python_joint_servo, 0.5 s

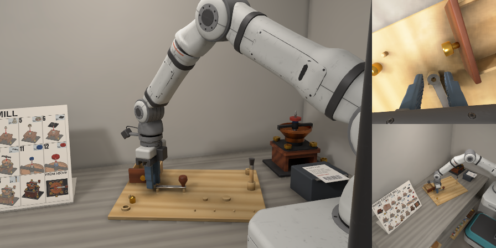R joints -29 57 79 0 43 -24, 621 309 39, 1 0 -100, 80 -59 1, 31. Torso joints 512. Base. Camera -391 449 488, 94 -23 -26, -25 -97 -3
arm.servo_j([-0.504, 1.003, 1.382, -0.005, 0.752, -0.426])
arm.gripper.move(0.031)
torso.move(0.512)
base.move(0.000, 0.000, 0.000)

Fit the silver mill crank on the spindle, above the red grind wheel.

arm.servo_j([-0.504, 1.004, 1.382, -0.005, 0.751, -0.426])
arm.gripper.move(0.010)
